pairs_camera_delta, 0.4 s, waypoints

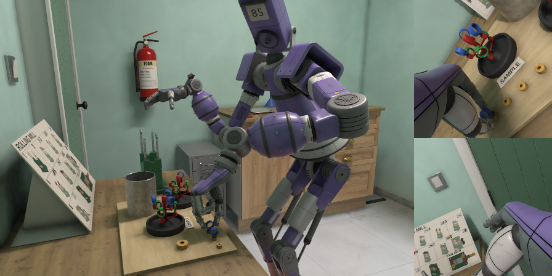R -209 -143 1326, -22 67 -71, -98 -17 14, 96, tips 15 -12 123, 21 106 124, 4 106 125, -13 107 122. L 6 217 789, 14 98 -12, 95 -10 29, 8, tips 15 -30 125, 15 -63 126, 6 -43 74, -10 -40 66. Base. Camera 1224, -3 -98 -22

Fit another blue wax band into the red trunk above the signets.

R: position x=-1 y=-1 z=+1 rotation rx=+0.3 ry=+0.1 rz=-0.7 thumb thumb_x=+0 thumb_y=+0 thumb_z=+0 ring ring_x=+0 ring_y=+0 ring_z=+0 | L: position x=+1 y=-1 z=+0 grip=-8 thumb thumb_x=+1 thumb_y=-8 thumb_z=-2 index index_x=+1 index_y=+9 index_z=-3 middle middle_x=+0 middle_y=+0 middle_z=-3 ring ring_x=+0 ring_y=+0 ring_z=-3 | base forward=+0 left=+0 turn_left=+0.0
